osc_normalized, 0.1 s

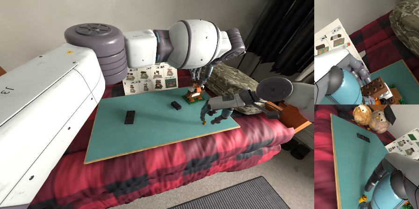R 553 -322 69, 6 10 -99, 50 86 12, 14, tips 21 34 153, 23 82 154, 9 55 93. L 778 -351 157, 1 -1 -100, -98 -22 -1, 25, tips 21 -36 153, 34 -81 154, 9 -81 154. Camera 262 -13 481, 73 -12 -68, -16 -99 0

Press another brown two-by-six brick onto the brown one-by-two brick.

[0.000, 0.001, 0.000, 0.000, 0.000, 0.000, 0.75, 0.000, 0.000, 0.000, 0.000, 0.000, 0.000, 0.000, 0.000, 0.000, -0.003, 0.000, -0.012, 0.007, -0.001, 0.007, 0.83, 0.000, 0.000, 0.000, 0.000, 0.000, 0.000, 0.000, 0.000, 0.000]
